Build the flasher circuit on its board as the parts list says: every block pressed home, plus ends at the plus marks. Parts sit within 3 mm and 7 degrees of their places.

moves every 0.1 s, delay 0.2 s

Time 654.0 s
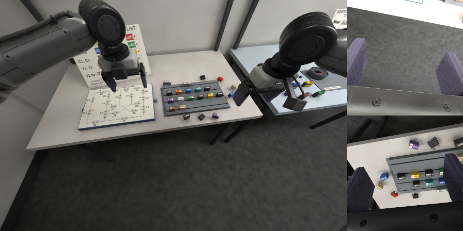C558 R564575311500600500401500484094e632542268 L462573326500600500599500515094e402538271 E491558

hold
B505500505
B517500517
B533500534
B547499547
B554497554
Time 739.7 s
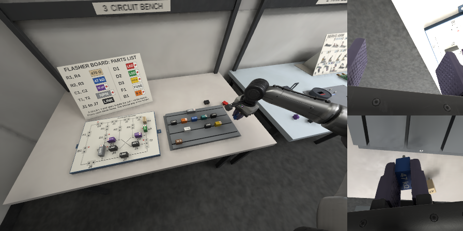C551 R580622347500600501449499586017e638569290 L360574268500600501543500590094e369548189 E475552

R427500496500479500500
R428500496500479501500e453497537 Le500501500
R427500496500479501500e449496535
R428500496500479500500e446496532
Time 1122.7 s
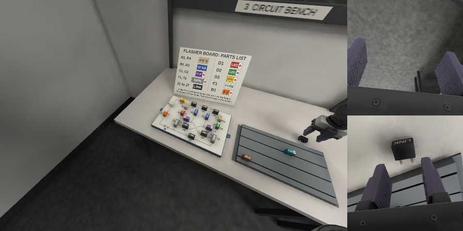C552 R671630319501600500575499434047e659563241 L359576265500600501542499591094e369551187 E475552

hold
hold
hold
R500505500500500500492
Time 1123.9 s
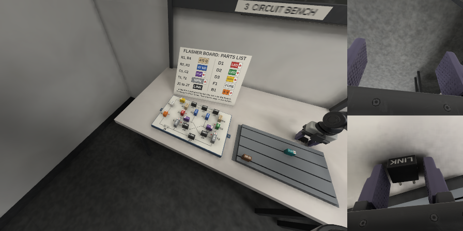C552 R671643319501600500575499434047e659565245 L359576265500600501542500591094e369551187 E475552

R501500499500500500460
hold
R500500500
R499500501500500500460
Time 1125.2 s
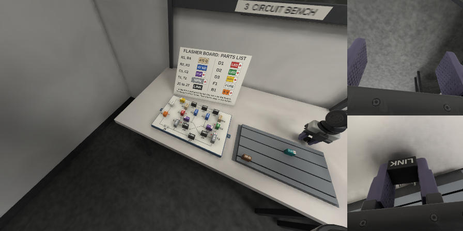C552 R671638319501600500575499434032e659564243 L359576265500600501542500591094e369551187 E475552

R501509502
R500527501
R500527500
R500518499
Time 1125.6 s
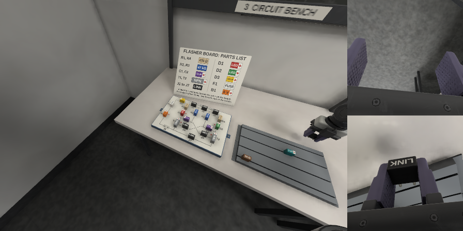C552 R671635319501600500575500434032e659564243 L359577265500600501542499591094e369551187 E475552

R500508500
hold
hold
R500500500
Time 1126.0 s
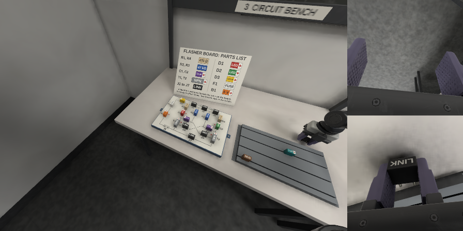C552 R671642319501600500575499434032e659565244 L359577265500600501542500591094e369551187 E475552

hold
R500502500
R500505500
R500506500
R500505500
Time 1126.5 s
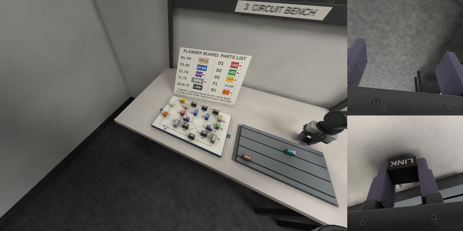C552 R671642319501600500575499434032e659565244 L359577265500600501542500591094e369551187 E475552

hold
hold
R500500500500500500510
hold
hold
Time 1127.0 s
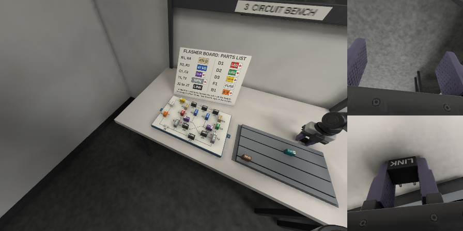C552 R671644319501600500575499434032e658566245 L359577265500600501542500591094e369551187 E475552

hold
hold
R500496500
R500490500
R500477499
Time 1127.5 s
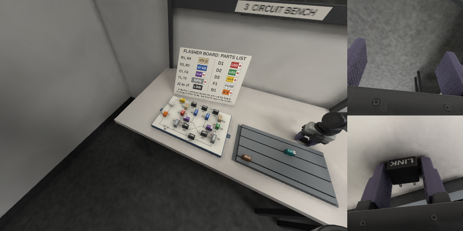C552 R671644319501600500575499434042e659565245 L359577265500600501542500591094e369551187 E475552

R500465500500500500513
R500468500
R500481500
R500498500
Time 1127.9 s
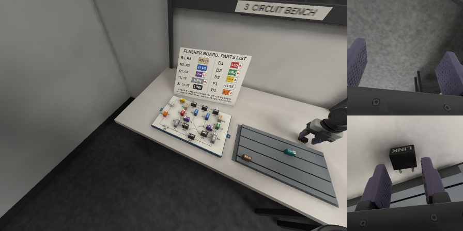C552 R671633319501600500575500434042e659563241 L359577265500600501542500591094e369551186 E475552

R500508500
R500510501
R500505500
R500501500
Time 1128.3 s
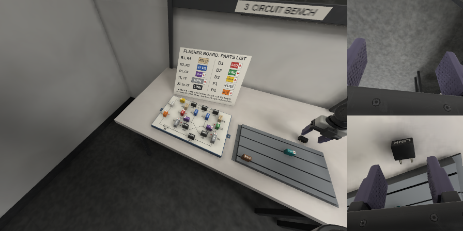C552 R671632319501600500575499434055e659563242 L359577265500600501542500591094e369551187 E475552

hold
R500500500500500500492
R500504500
R501509500
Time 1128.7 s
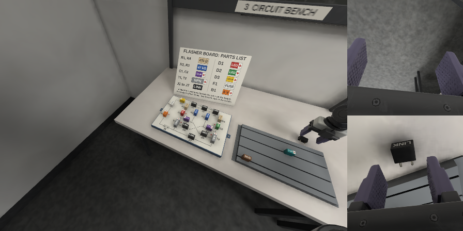C552 R671633319501600500575499434055e659563242 L359577265500600501542500591094e369551187 E475552

R501516500
R500521500
R499521500e500508505
R500517500
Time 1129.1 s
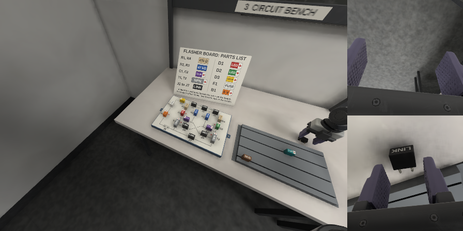C552 R671639319501600500575499434047e659564244 L359577265500600501542500591094e369551187 E475552

R500510500
R500504500501500500460
R500500500501500500460
R501499499500500500460
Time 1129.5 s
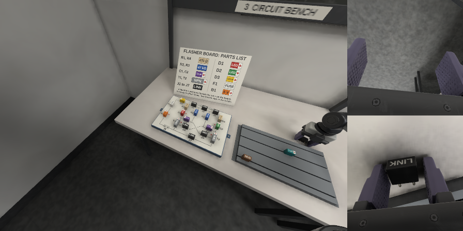C552 R671644319501600500575500434047e659566245 L359577265500600501542500591094e369551187 E475552

R500499500500500500460
R500500500500500500466
hold
hold
